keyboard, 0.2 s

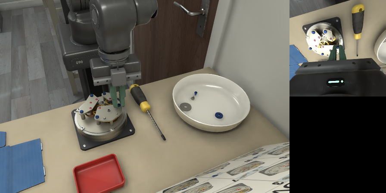R -65 411 416, 0 99 -10, 96 3 27, 8. Camera 485, 0 69 73, 100 -1 0

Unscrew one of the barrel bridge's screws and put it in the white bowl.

> q2 z15
